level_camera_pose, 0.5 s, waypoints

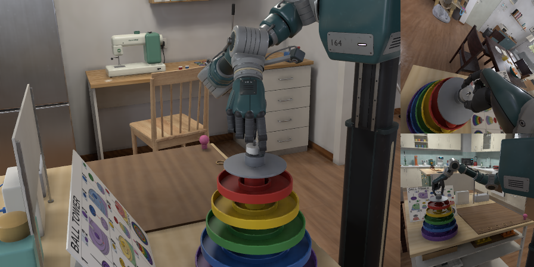R 99 320 831, 1 100 0, -14 0 -99, 12, tips 2 28 125, 27 65 126, 6 45 69, -10 42 63, -21 40 57. Base. Camera 616, -1 33 95, 100 5 0
R525580458501600500486500401012t500500500i500500500m500500500r500500500l500500500 B500500500

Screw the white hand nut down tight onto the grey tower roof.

R525580458501600500486500401002t516503498i488498498m500500499
